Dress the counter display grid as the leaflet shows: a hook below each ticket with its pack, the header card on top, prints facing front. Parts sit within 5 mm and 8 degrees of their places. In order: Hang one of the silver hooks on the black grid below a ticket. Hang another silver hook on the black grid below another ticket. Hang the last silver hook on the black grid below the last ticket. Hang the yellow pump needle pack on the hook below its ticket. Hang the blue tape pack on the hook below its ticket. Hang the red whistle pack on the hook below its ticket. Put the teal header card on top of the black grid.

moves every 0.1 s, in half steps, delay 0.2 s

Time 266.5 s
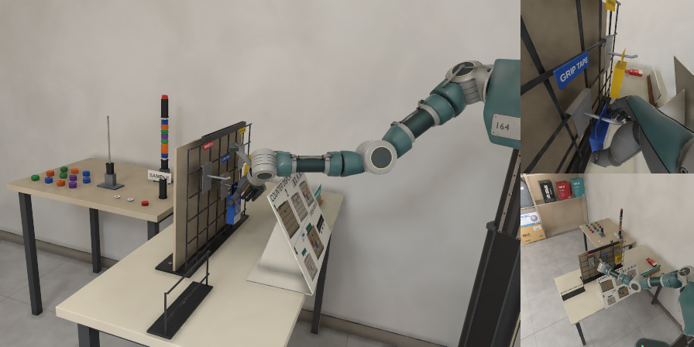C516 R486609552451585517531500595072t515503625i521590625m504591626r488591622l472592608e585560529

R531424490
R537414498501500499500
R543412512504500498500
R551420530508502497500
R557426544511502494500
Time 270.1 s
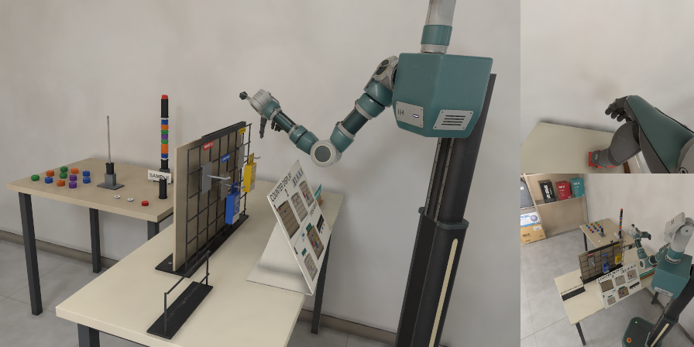C516 R510577682497592539560470574072t515503625i521590625m504591626r488591622l472592608e560576606

B510488486
hold
hold
hold
hold
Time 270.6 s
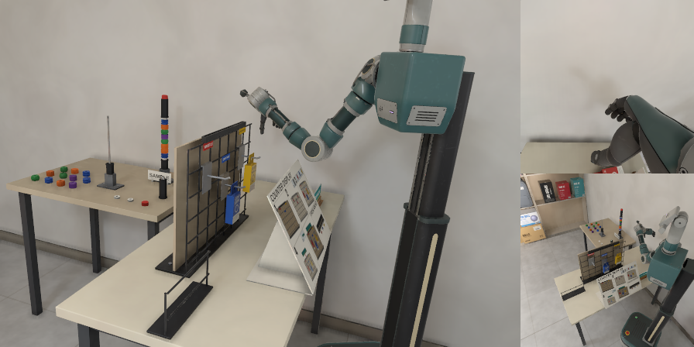C516 R511577695500592539565470570072t515503625i521590625m504591626r488591622l472592608e557576614

hold
hold
hold
hold
hold
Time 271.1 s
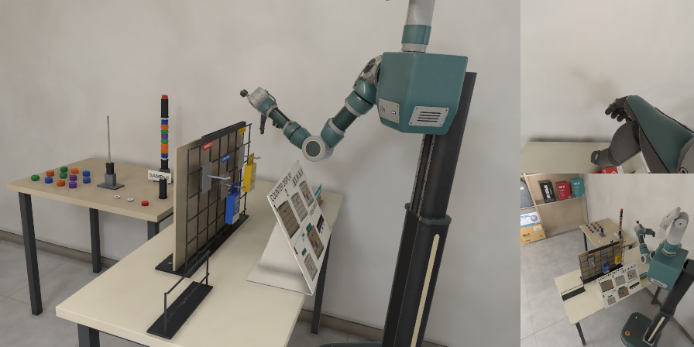C516 R511577695500592539565470570072t515503625i521590625m504591626r488591622l472592608e556576614

hold
R517516510495500493500
R532538524488498484500
R545560530482496475500
R552576529476496470500
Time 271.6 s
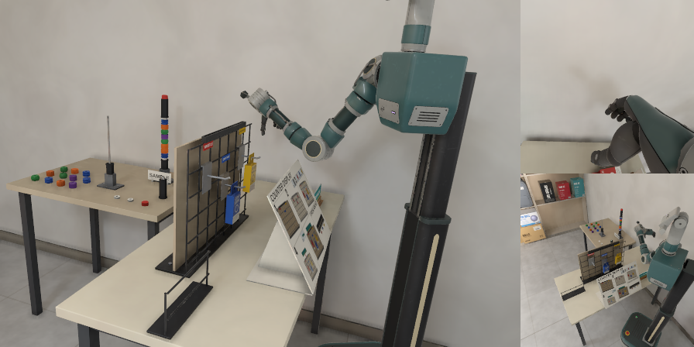C516 R514581697505593535563469572072t515503625i521590625m504591626r488591622l472592608e558576616

R553588519471494466500
R550594508467492465500
R546596494464490465500
R543596480462488465500
R541594467462486465500
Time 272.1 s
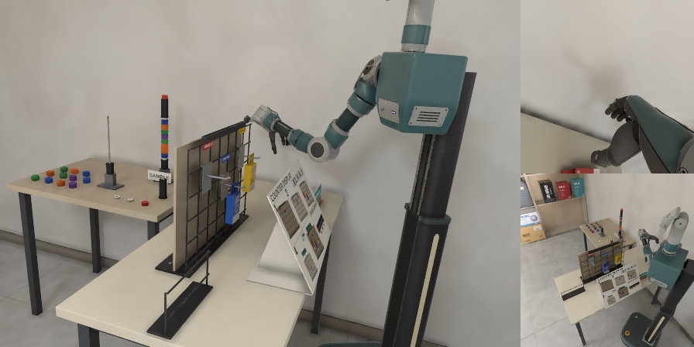C516 R529605700533594510548474584072t515503625i521590625m504591626r488591622l472592608e564578620

R538590456460484466500
R534582450463484469500
R530572449466484472500
R522552458475488480500
R516534471482492487500
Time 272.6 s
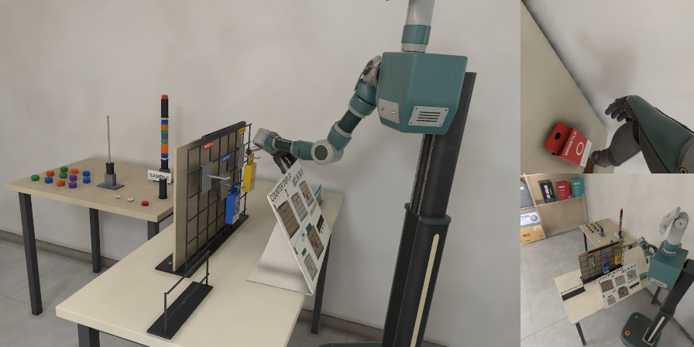C516 R539628688560578486530494595072t515503625i521590625m504591626r488591622l472592608e567580618

R509516484
hold
hold
hold
hold
hold
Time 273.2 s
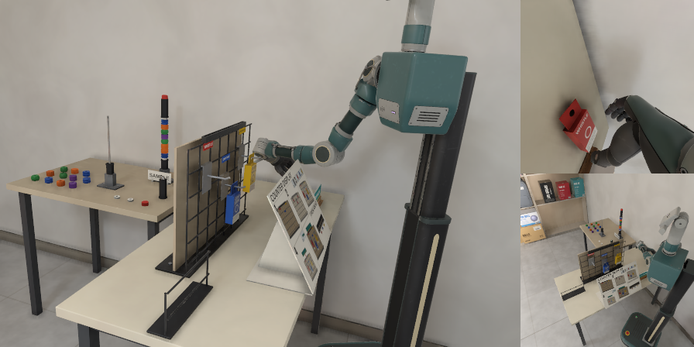C516 R541632684566573482526500596072t515503625i521590625m504591626r488591622l472592608e567581617

hold
R501498501
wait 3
R503524497499500499500r500498500l500498501
R501546496t500503500i500498500m500499500
R501552499499500499500t500500499m500498500r500499500
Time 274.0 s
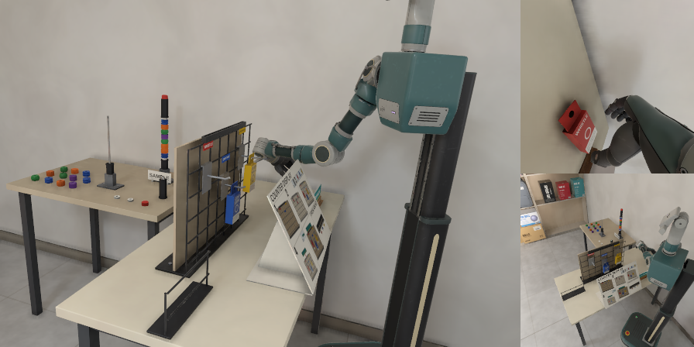C516 R541633684566573482526500596072t515503625i521590625m504591626r488591622l472592608e567580618

R501546499t500501500m500499500
R501540499500500500500t500507500i500496500m500497499
R501530499t500501500i499500500m500499500
R501516499i500501500
Ri500502500
